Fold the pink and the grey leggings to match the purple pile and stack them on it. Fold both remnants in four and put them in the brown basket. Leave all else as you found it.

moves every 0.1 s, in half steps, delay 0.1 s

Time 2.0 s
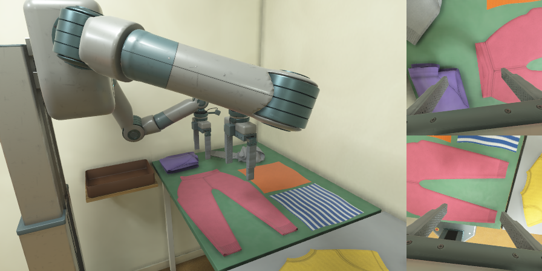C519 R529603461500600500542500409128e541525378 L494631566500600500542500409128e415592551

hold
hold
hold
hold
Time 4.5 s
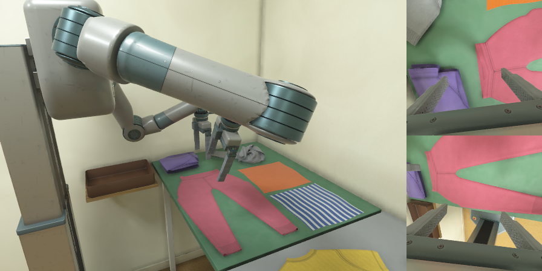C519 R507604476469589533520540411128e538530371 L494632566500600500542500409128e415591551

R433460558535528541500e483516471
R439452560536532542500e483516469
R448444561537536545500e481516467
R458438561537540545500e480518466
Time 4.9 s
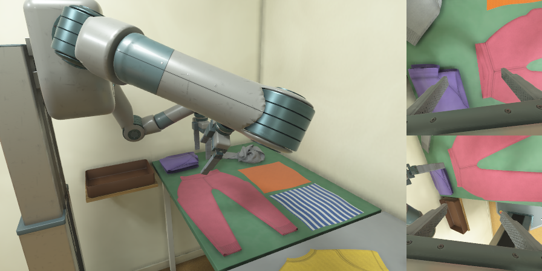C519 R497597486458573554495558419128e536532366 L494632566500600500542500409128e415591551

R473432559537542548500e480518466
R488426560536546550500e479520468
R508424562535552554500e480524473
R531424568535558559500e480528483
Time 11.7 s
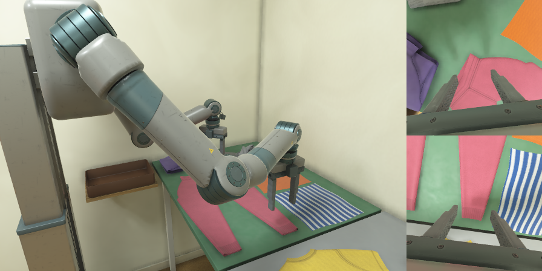C519 R567638459500600500590500543079e512575394 L509639558500600500592500461079e431593531

R502514501 L528512485500458500500
R503514502500500500494 L528512485501458498494
R502516501 L528512485501458498500
R502516501500500500493 L528512485501458498493
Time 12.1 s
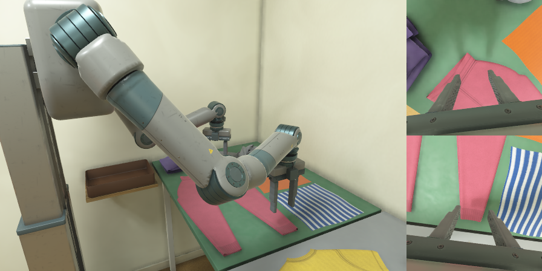C519 R568640459500600500590500543066e512575394 L513641556500600500599500483066e436591526

R500514503 L528514485500458500500
R500514503498500499493 L526514484500458500493
R502514504 L526512484500458500500
R503514502500500500494 L528512485500458500494
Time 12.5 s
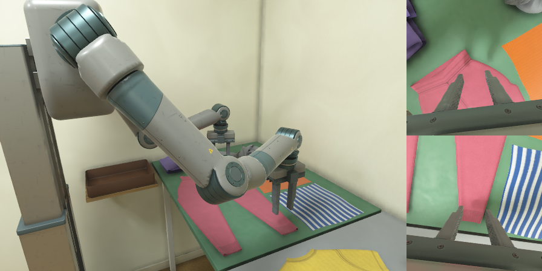C519 R569643459500600500590500543052e512576395 L518644554500600500600500506052e441590520

R503514502 L528512485500458500500
R502516501500500500495 L528512485501458498495
R500514503 L525512486501460498500
R500512503501500498497 L524510487501464498497
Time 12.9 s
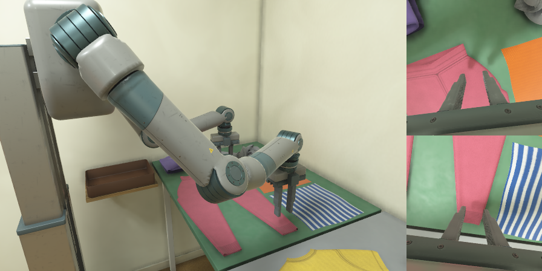C519 R569646460500600500590500543041e512576397 L523646551500600500596500528041e445587516

R500510503 L519508491500470500500
R500508500 L513506492500478500500
L506502495500486500500
hold
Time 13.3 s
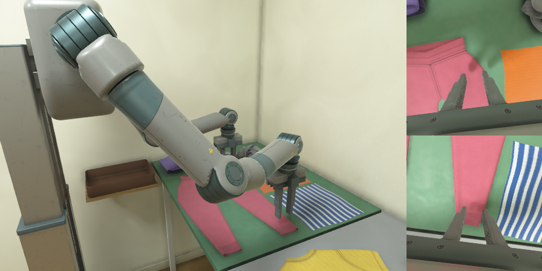C519 R570647460500600501590500543038e512576397 L525647550500600500591500542038e448586514

L500498500
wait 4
R499496502
L496496502
R498496503
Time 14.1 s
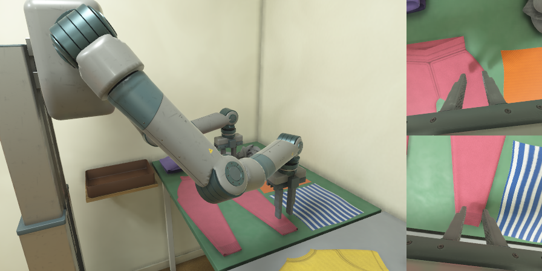C519 R570647460500600501590500543038e512576397 L526647550500600500590500543038e448586514

hold
hold
hold
R497500500 L497500500
R500512500 L499512502
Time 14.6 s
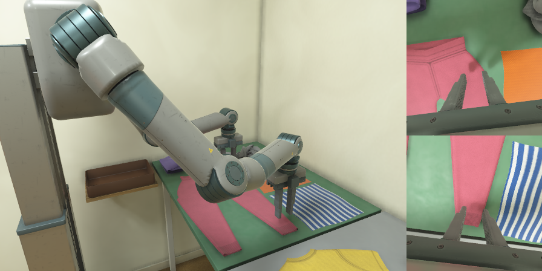C519 R570647460500600501590500543038e512576397 L526647550500600500590500543038e448586514

R502524501497500500500 L500526500
R503536502 L502536501
R503538502 L503538502
R502530501 L503530502
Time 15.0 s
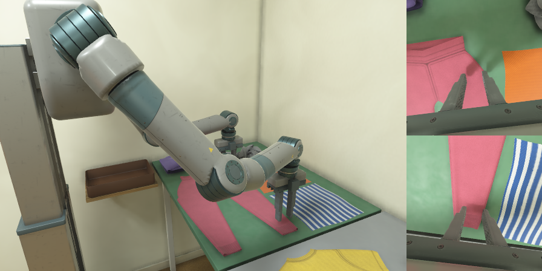C519 R571652460500600500590500543038e512576400 L526652550500600500590500543038e448586514

R500520500 L502520501
R499512502 L500512500
R497508500 L497508500
R497508500 L497506500
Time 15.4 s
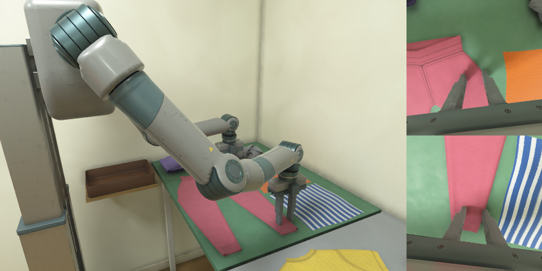C519 R571655461500600499590500543038e511576401 L526655550500600500590500543038e449585515

R497506500 L497508500
R497506500 L497508500
R497508500 L497508500
R497506500
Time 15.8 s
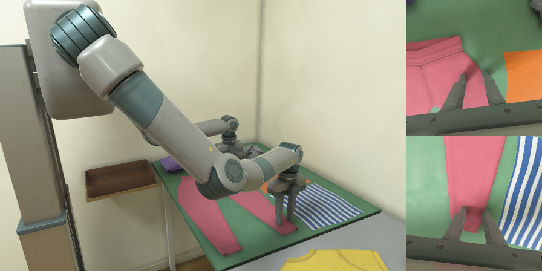C519 R571656461500600499590500543038e512576401 L526656550500600500590500543038e449585515

R497504500
L497506500
hold
hold
R496504499500500500496 L496504499501500498495
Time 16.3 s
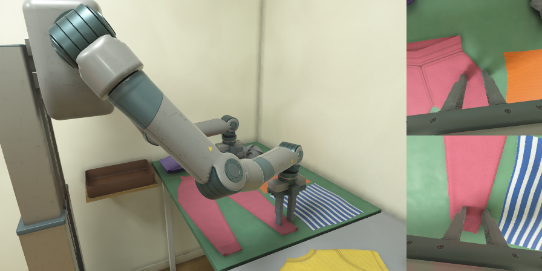C519 R571656461500600499590500543038e512576401 L526656550500600500590500543038e449585515

R494504498 L494504498
R492504497500500500495 L492504497501500498496
R491502496 L491504499
R491504496500500500496 L490504498500500500496
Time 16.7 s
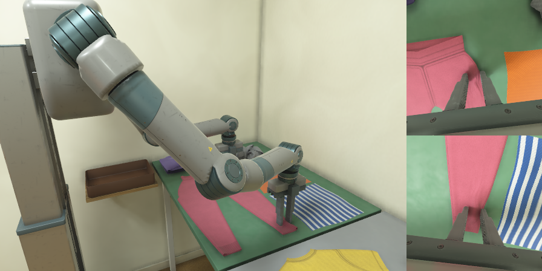C519 R571656461500600500590500543029e511576401 L526656550501600500590499543029e448586514

R489504495
R491504496500500500496 L490506498500500500496
R489504495 L490504498
R491504496500500500496 L490504498500500500496
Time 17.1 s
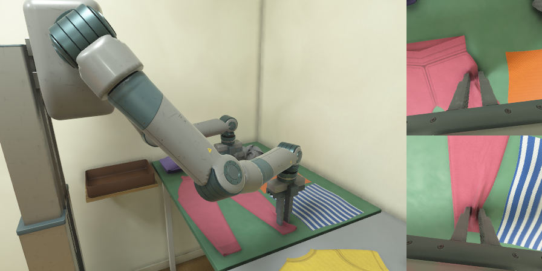C519 R570656460500600500590500543021e511577400 L525656550501600500590499543021e447586514

R489504495 L488506496
R491504496500500500496 L489506495500500500496
R489504495 L489506495
R489504495500500500494 L489506495502500501494
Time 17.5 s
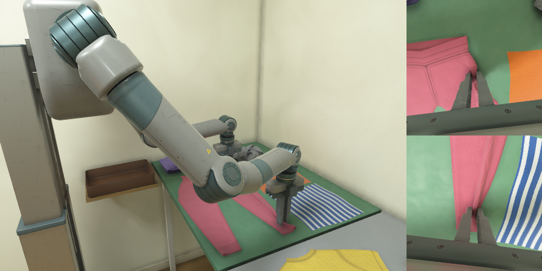C519 R569656460500600500590500543013e510577399 L524656549501600500590499543013e446587513

R489506495498500499494 L488506496500500503494
R491506496 L490504498499500502495
L490506498
R492504497
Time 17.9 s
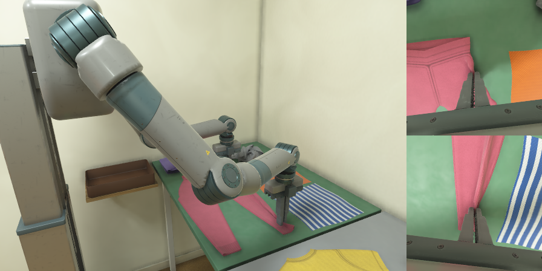C519 R568656459501600500590499543004e510578398 L524656549500600500590500543003e446587513

hold
hold
R495506497 L494504498
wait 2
R493494495499502502500 L493494500
R492482494 L491484499e495502511
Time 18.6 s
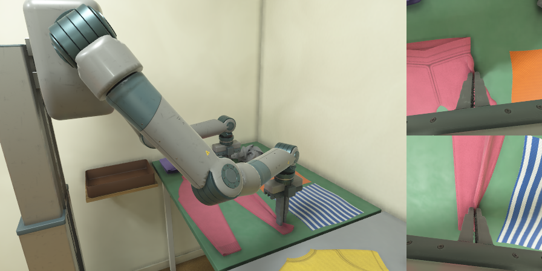C519 R568656459501600500590500543004e509578398 L523656549500600500590500543003e446587513

R490464490 L488466496e490506518
R488446489500500503500 L486450495502502501500e489506516
R484436489 L481442492
R478434489 L476442488
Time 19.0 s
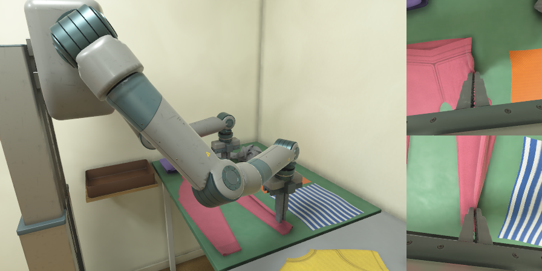C519 R566649458499600500591501542004e510578394 L522650548500600501591500542003e443589514

R472436488500500500500 L472444488
R464440485 L468446487
R458444483501500498500 L464448485501500498500e477512498
R455450481501500496500 L458452483501500496500e463518508
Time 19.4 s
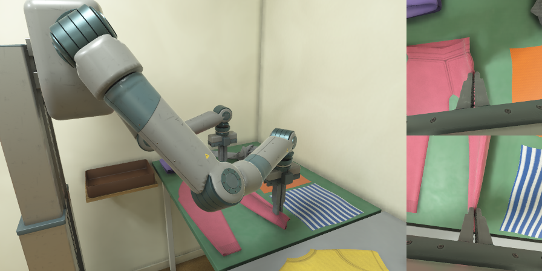C519 R562640456500600500591500542004e509578389 L517641546500600501591500542003e440590512

R450454477503500492500 L455456481503500492500e452522503
R447456478505500489500 L451462480504500491500e445524491
R442464474506500487500 L448470476506500487500e440526478
R441472473508500486500 L446476477506500485500
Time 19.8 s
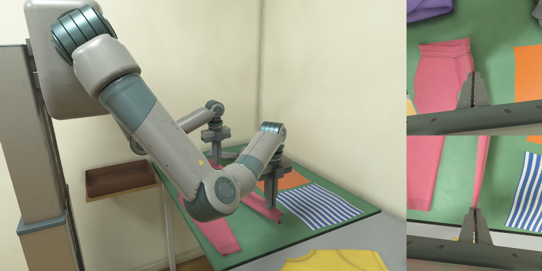C519 R554633452505600502590494542004e504579380 L511635543505600503591494542003e432594511

R439480472507500483500 L444482475508500481500
R438486474509500480500 L444486475509500480500
R436490472511500478500 L441492476511500478500
R435494471512500476500 L441496476512500476500
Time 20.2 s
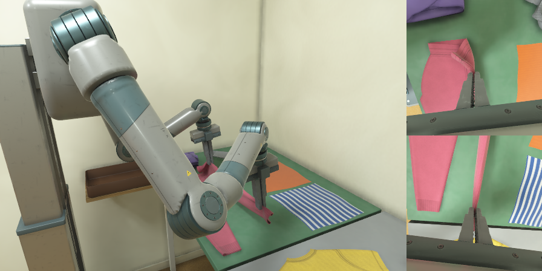C519 R545631448515599507589483542004e496581369 L502633539515599508589483541003e419599505

R435500471511500474500 L441502476512500472500
R436506472513500470500 L441508476513500470500
R437514475515500469500 L443514477515500469500e362508457
R438520474515500469500 L446518477515500469500e355502459
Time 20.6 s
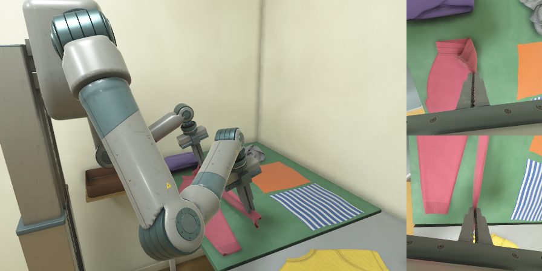C519 R535632443530594514586467540004e484583356 L493634535530594514586467540003e399601497

R441526476515500469500 L449524479516500467500
R444532475515500469500 L452530478514500466500
R447538478514500466500 L453536479514500466500
R451542480514500466500e384498450 L457540482514500466500
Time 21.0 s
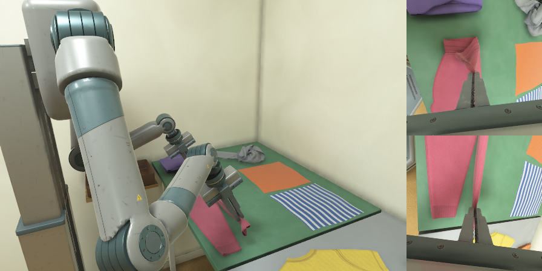C519 R527637439545587521579450536004e468582345 L486638531545586522578450536003e377600491

R455548483515500469500e387498460 L460544484515500469500
R460552484512500472500 L464548485513500470500
R465552488512500476500 L469548488510500475500
R471550489508500481500 L474544489509500480500
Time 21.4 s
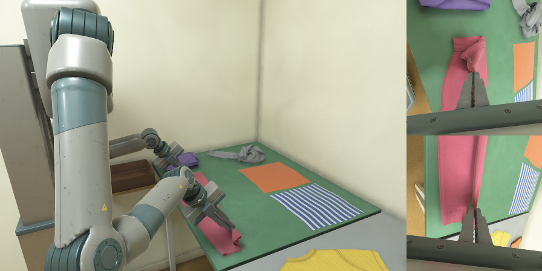C519 R521645436558577527570436532004e452582340 L480646529558577528569436532003e360595486

R479542492506498485500 L480536493506500485500
R485532494 L485528494505500489500
R490520498502500494500
R494510498
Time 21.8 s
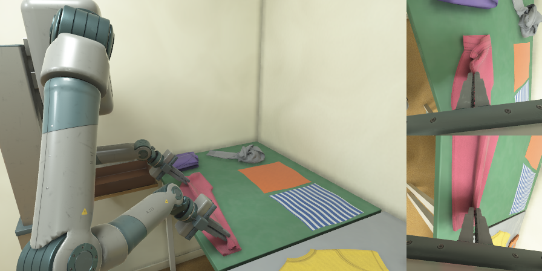C519 R518651435563572530565430530004e444582339 L478651527563571530565430530003e354593484

hold
hold
L499500502
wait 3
L499500502
L500500503
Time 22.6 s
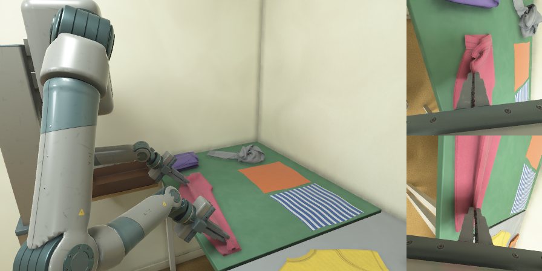C519 R517651435563572529565430530004e443583339 L478651527563571530565430530003e354593483

hold
hold
L499500502
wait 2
R503494502500500500514 L502496504501500498516e500502510
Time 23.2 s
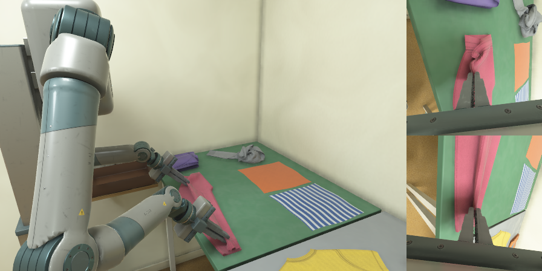C519 R518651435563572529565430530004e443583339 L478651527563571530565430530003e354593484

R507490505500500500528 L507490505501500498529e503504510
R507486505 L505486503
R499484502 L497486500
R486484495 L486486495
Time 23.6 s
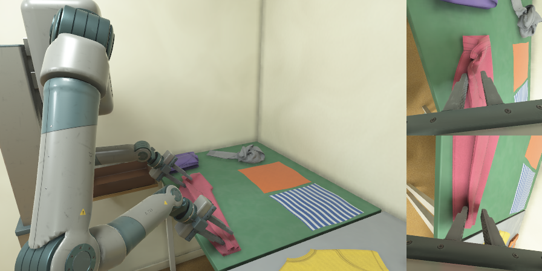C519 R518650435563572529565430530032e444582339 L479650528564571530564429530032e354593485

R474484489500500500505 L474486489500500500505
R464486485 L466486486
R463486484 L464486485
R468484487499500502500 L468484487498500503500
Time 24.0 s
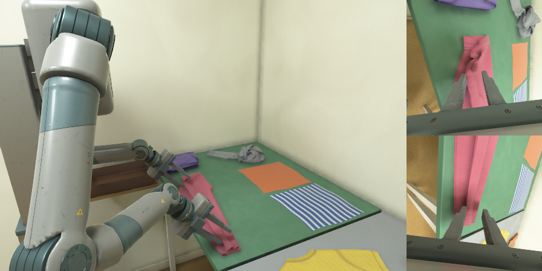C519 R515648434563572530565430530037e441581337 L475648526564571530564429529037e350591482

R474482489497500505500 L474482489495500507500
R480476493494500508500 L479478492493500510500
R482474495494498513500 L482476495494500513500
R485470497494498513500 L485470494494500513500
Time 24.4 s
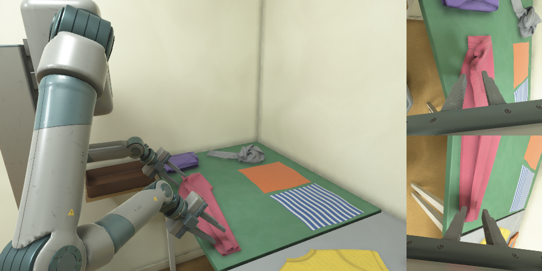C519 R511645432561574528567433531037e442579334 L471645524561574529567432531037e349590482

R486466495494498513500 L486466495494500513500
R490464498494500513500 L491464496494500513500e517508504
R492464497494500513500 L491466499494500513500e520510507
R494470498495500511500 L496470499495500511500e521510505
